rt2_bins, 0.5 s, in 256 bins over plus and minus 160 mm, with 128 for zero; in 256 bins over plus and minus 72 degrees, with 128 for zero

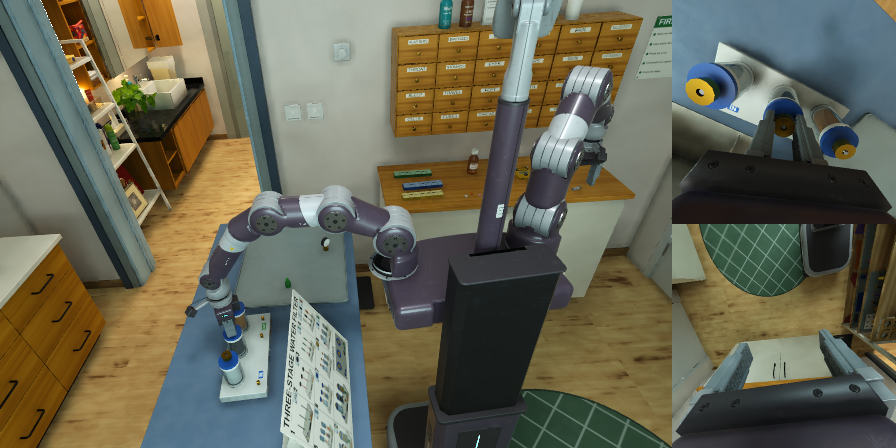R 298 -420 427, 0 0 -100, 0 100 0, 94. L 115 707 150, 0 0 -100, 96 27 0, 27. Base. Camera -720 404 1111, 81 -5 -59, -10 -99 -6

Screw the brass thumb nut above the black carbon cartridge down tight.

0 128 128 128 128 128 128 0 128 128 129 128 128 148 140 128 128 128
